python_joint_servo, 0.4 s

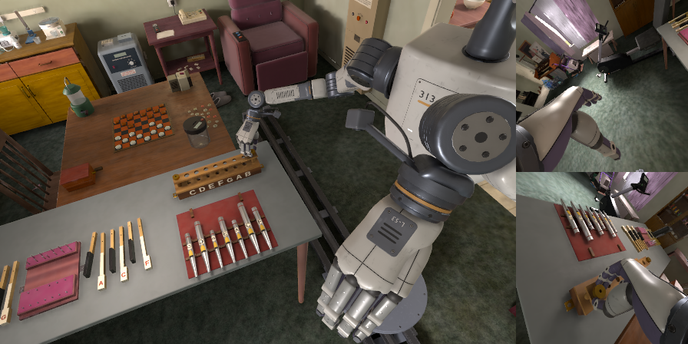R joints -39 33 51 80 86 -65 -73, 202 -630 912, 0 0 -100, 97 24 0, 23, tips 15 27 124, 24 65 126, 7 65 125, -10 40 66, -22 39 59. L joints 105 30 -72 97 72 -98 63, 573 87 1416, 0 0 -100, -100 0 0, 96, tips 15 12 123, 21 -106 124, 4 -106 125, -13 -107 122, -28 -104 102. Torso joints 898. Base. Camera 748 147 1816, -40 -55 -74, -74 67 -10
right.servo_j([-0.680, 0.583, 0.891, 1.398, 1.500, -1.143, -1.276])
right.gripper.move(0.023)
right.move_thumb(0.015, 0.027, 0.124)
right.move_index(0.024, 0.065, 0.126)
right.move_middle(0.007, 0.065, 0.125)
right.move_ring(-0.010, 0.040, 0.066)
right.move_little(-0.022, 0.039, 0.059)
left.servo_j([1.831, 0.519, -1.260, 1.692, 1.251, -1.716, 1.098])
left.gripper.move(0.096)
left.move_thumb(0.015, 0.012, 0.123)
left.move_index(0.021, -0.106, 0.124)
left.move_middle(0.004, -0.106, 0.125)
left.move_ring(-0.013, -0.107, 0.122)
left.move_little(-0.028, -0.104, 0.102)
torso.move(0.898)
base.move(0.000, 0.000, 0.000)

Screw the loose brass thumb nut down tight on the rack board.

right.servo_j([-0.634, 0.319, 0.934, 1.720, 0.825, -0.905, -0.255])
right.gripper.move(0.004)
right.move_thumb(0.018, 0.057, 0.113)
right.move_index(0.022, 0.051, 0.120)
right.move_middle(0.006, 0.050, 0.119)
right.move_ring(-0.010, 0.040, 0.061)
right.move_little(-0.020, 0.039, 0.055)
left.servo_j([1.831, 0.520, -1.259, 1.690, 1.251, -1.715, 1.095])
